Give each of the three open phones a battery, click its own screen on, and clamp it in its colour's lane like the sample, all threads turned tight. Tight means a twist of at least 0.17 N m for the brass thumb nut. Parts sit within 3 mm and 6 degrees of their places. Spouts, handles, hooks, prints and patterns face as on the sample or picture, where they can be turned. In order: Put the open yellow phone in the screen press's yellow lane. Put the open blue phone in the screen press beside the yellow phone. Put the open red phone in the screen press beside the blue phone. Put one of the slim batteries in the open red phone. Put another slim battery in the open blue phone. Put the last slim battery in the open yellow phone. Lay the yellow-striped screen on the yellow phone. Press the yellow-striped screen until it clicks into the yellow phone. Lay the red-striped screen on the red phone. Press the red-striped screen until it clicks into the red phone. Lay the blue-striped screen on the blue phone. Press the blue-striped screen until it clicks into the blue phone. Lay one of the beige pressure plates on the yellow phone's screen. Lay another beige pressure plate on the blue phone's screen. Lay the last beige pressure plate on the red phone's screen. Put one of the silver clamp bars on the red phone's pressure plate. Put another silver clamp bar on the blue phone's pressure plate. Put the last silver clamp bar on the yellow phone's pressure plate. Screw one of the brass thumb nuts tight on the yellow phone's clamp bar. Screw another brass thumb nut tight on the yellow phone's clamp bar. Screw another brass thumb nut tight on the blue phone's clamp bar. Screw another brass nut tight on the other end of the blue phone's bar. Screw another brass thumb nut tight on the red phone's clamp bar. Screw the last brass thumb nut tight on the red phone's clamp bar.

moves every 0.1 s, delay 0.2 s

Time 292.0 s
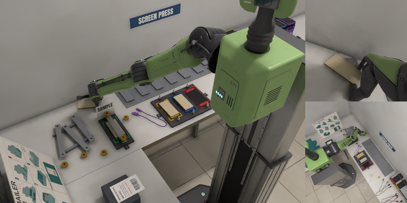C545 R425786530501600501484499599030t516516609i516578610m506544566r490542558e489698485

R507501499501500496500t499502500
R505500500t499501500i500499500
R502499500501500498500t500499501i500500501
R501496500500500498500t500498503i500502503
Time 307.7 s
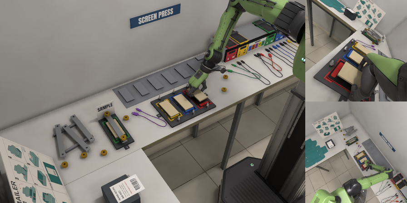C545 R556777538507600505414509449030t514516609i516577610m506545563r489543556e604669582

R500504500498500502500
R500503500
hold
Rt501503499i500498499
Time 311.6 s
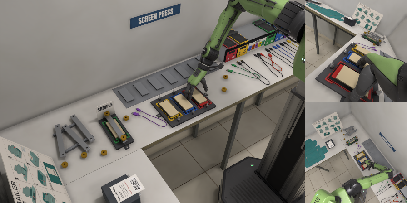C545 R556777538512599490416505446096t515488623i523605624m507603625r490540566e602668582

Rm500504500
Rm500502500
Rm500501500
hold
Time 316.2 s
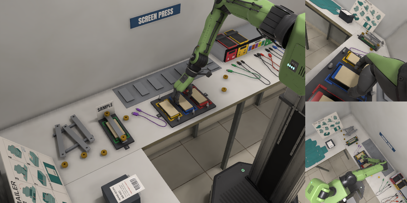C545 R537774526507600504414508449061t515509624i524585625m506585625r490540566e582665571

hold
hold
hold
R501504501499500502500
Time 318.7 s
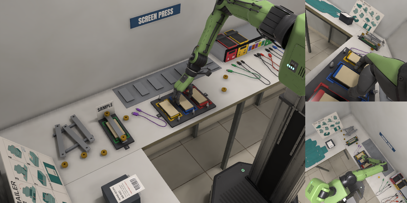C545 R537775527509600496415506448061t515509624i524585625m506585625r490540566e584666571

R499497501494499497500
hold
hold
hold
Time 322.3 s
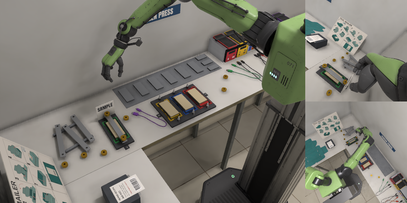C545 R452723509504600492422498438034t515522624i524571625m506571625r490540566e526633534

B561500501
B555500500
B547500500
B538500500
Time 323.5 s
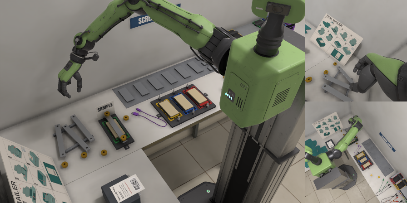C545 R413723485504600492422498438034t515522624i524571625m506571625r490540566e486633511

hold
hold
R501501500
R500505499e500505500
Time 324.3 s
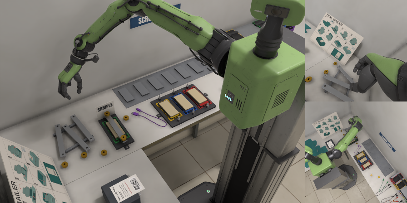C545 R413724485504600492422498438034t515522624i524571625m506571625r490540566e486635511

R500528500e500523500
R500527500e500522500
R499523500e500522500
R498522500e500521500
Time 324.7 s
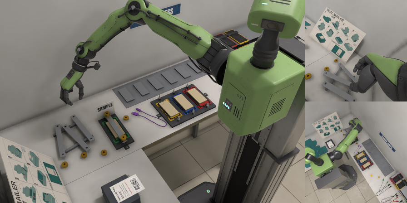C545 R413734485504600492422498438034t515522624i524571625m506571625r490540566e486645511

R499523499e500521500
R499523499e500522500
R498524500e500522500
R498523500e500521500
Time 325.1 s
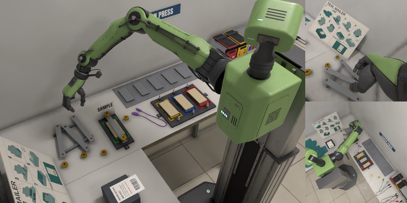C545 R413744485504600493421498438034t515522624i524571625m506571625r490540566e486655511

R499522499e500521500
R499522499e500521500
R499523500e500522500
R499524500e500522500
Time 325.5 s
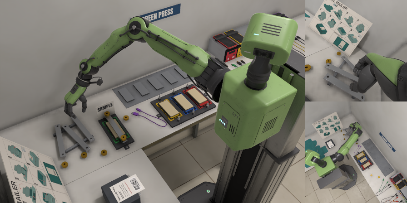C545 R413754485504600493421499438034t515522624i524571625m506571625r490540566e486665511

R499523500e500522500
R499523500e500521500
R499521500e500521500
R499517499e500521500
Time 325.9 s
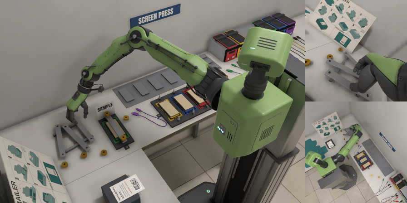C545 R413766485504600493421499438034t515522624i524571625m506571625r490540566e486675511

R499511499e500515500
R500506500e500507500
R500501500
hold
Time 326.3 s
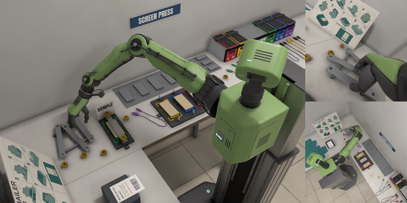C545 R413773485504600492422498438034t515522624i524571625m506571625r490540566e486683510

hold
R501502500
R501506500502501501500
R500510500503502502500
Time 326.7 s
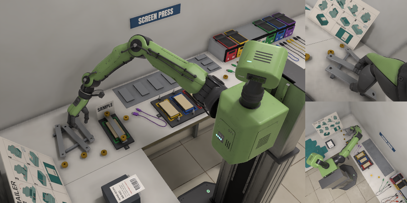C545 R413773485504600492422498438034t515522624i524571625m506571625r490540566e486684510

R500510499504501502500
R500509499504500502500
R500508499504500502500
R500506500503500502500
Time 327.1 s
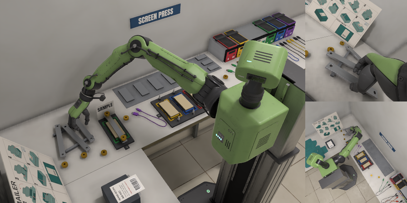C545 R413777485502600496421499439034t515522624i524571625m506571625r490540566e486684510

R501504500503500502500
R501503499
hold
hold
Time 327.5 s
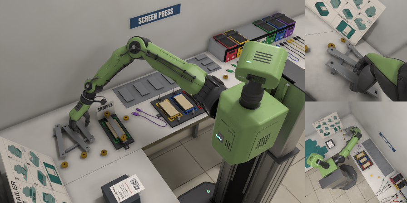C545 R413779485499600501421500439034t515522624i524571625m506571625r490540566e485684509

Rt500505500i500496500m500496500
Rt500506500i500495500m500495500
Ri500495500m500495500
Rt500505500i500495500m500495500
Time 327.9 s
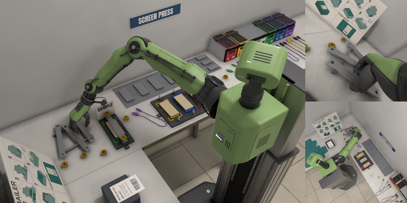C545 R413780485499600502421500439033t515523624i524571625m506571625r490540566e485684509

Rt500505500i500495500m500495500
Rt500499500i500495500m500498500
Rt500506498i500497499m500498499
Rt501517495i499493498m500493497r500500497
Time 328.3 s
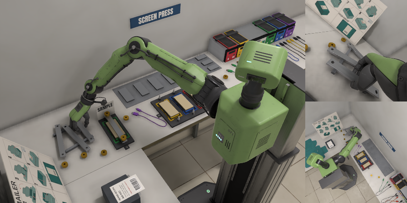C545 R413780485499600502421500439022t515528625i524565626m506565626r490540566e485684509

Rt503528490i498489496m499489495
Rt503529489i498487495m499488494r500500497
Ri498486495m499486494r500500497
R500500500r500500497
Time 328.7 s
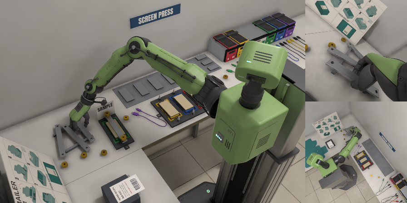C545 R413780485499600502421500439019t515530624i524564625m506564625r490540564e485684509

hold
Rr500500497
hold
R500499500
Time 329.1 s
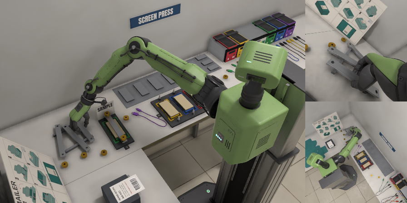C545 R413780485499600502421500439019t515530624i524564625m506564625r490540560e485684509

R500495500r500501498e500494500
R500488500e500487500
R501483499e500483500
R501485499r500501499e500485500
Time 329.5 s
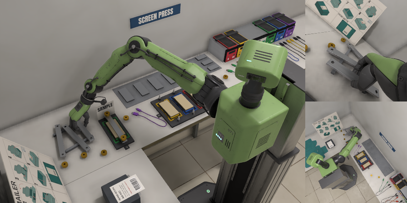C545 R412779485499600502421500439019t515530624i524564625m506564625r490541558e485683509

R501492500e500492500
hold
Rr500501499
hold
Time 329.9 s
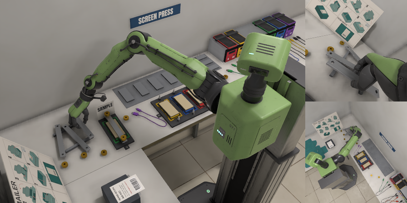C545 R413774485499600502421500439019t515530624i524564625m506564625r490542557e485678509

hold
R496492493
R492483485499498501500
R487474477499497502500
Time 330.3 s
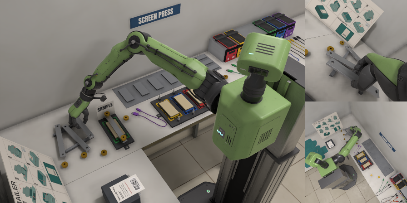C545 R413774485499600502421500439019t515530624i524564625m506564625r490543556e485678509

R485467471498497503500
R485464468499497504500
R487465468499497504500
R491473473499499503500
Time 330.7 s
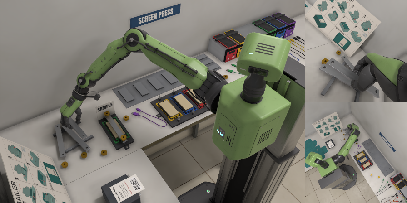C545 R406762474495600500423496436019t515530624i524564625m506564625r490543556e483672504

R495482479500500502500
R499492489500500501500
R500497497
hold
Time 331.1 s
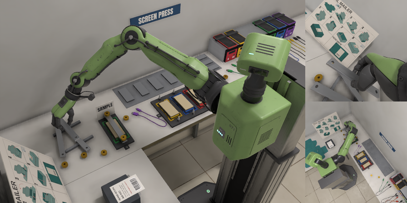C545 R403752464491600499425493434019t515530624i524564625m506564625r490543556e481665497

hold
hold
B496500500
B490500500
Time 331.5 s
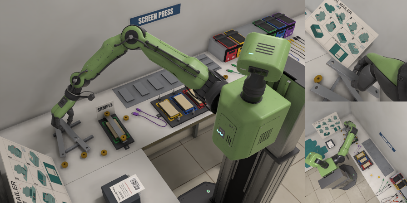C545 R403751463491600499425493435019t515530624i524564625m506564625r490543556e481664497

B484500500
B477500500
B470500500
B464500500
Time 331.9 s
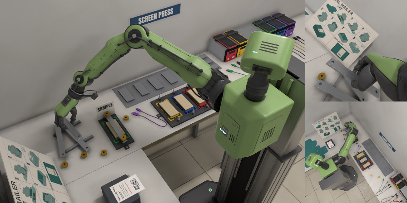C545 R407751466491600499425493435019t515530624i524564625m506564625r490543556e485664499

B459500500
B453500500
B448500500
B444500500
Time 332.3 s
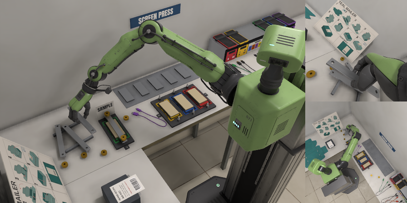C545 R421751474491600499425493435019t515530624i524564625m506564625r490543556e498664507

B439500500
B436500500
B434500500
B432500500
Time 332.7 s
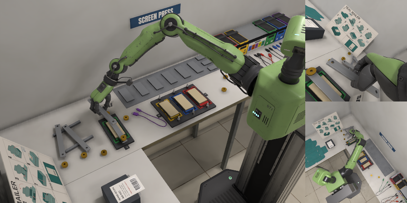C545 R443751488491600499425493434019t515530624i524564625m506564625r490543556e519664520

B430500500
B428500501
B429500501
B429500500
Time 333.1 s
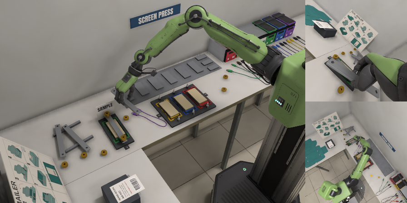C545 R469751503491600499425493434019t515530624i524564625m506564625r490543556e545664535

B429500500
B431500500
B434500500
B437500500
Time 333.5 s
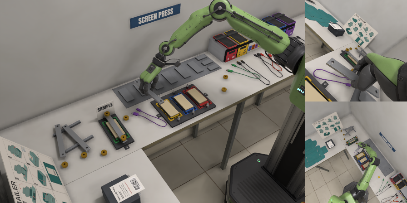C545 R496751519491600499425492434019t515530624i524564625m506564625r490543556e572664551

B441500500
B444500500
B449500500
Rt504527490i497485495 B454500500
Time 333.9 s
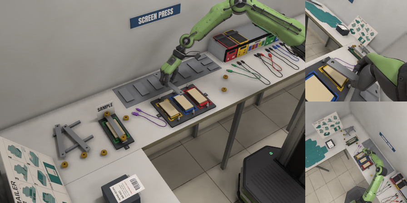C545 R520751533491600499425492434019t515530624i524564625m506564625r490543556e596664566

B459500500
B465500500
B472500500
B478500500
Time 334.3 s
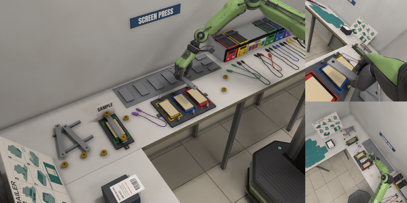C545 R535751543491600499425492434019t516530624i523564625m506563625r490543556e614664576

B485500500
B491500500
Rt502528489m500488495
hold
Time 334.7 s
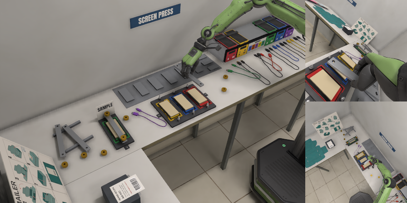C545 R545751548491600499425492434019t516530624i523564625m506563625r490543556e623664582

hold
hold
hold
R503503494500501499500
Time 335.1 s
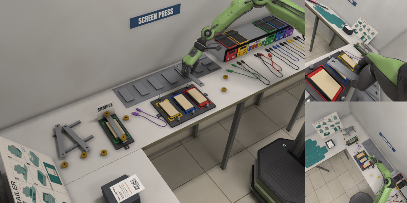C545 R544751548491600499425493434019t516530624i523564625m506563625r490543556e623664582

R506508488500503498500
R510517485500505497500
R514525485501507496500
R518529487501508496500
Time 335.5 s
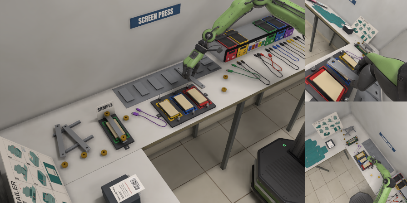C545 R546753546492600499423494436019t516530624i523564625m506563625r490543556e623664580

R518528489501507497500t501527490
R515523492501506498500
R511516494501504498500
R507508497500502499500
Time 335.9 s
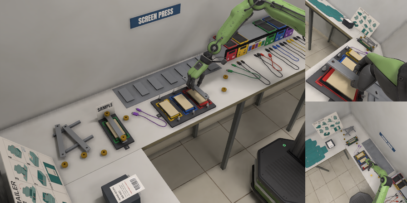C545 R554766540498600501416499446019t515530624i523564625m506563625r490543556e619665575

hold
hold
hold
hold
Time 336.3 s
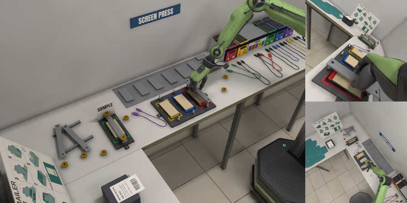C545 R556770538500600502414500448019t515530624i523563625m506563625r490543556e618666573

R500501498500501500500
R501503498
R502502498501500501500
R501500499
R500499500500500500500
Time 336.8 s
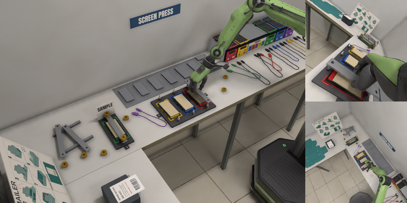C545 R556770538500600502414500449019t514530624i523563625m506563625r490543556e618666573

hold
hold
R500501500
R500506500e500506500
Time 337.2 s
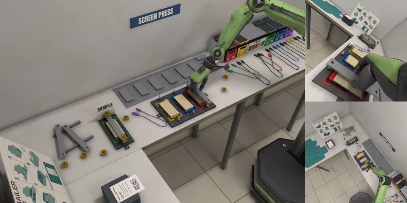C545 R557770538499600502414500449019t514530624i523563625m506563625r490543556e618666573

R500509499e500510500
R500508499e500509500
hold
R500499500
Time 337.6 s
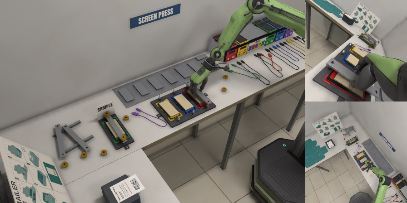C545 R557772538499600502414500449019t514530624i523563625m506563625r490543556e618668573

hold
hold
Rt503528489i499486495
R500501500
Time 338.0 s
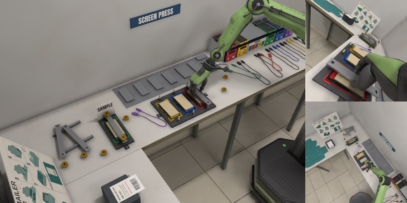C545 R556773538499600502414500449019t514530624i523563625m506563625r490543556e618669573

R500505500e500505500
R500507499e500508500
R500505499e500506500
hold
hold
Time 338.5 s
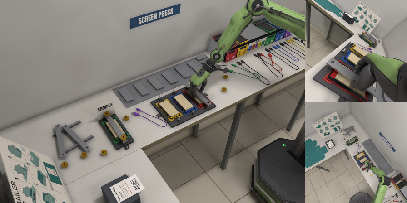C545 R557775538499600502414500449019t515530624i524563625m507564625r490543556e618671572

hold
R500500500
Rt503525491i498487496m499488495
R500500500t501512497i499494498m500494498
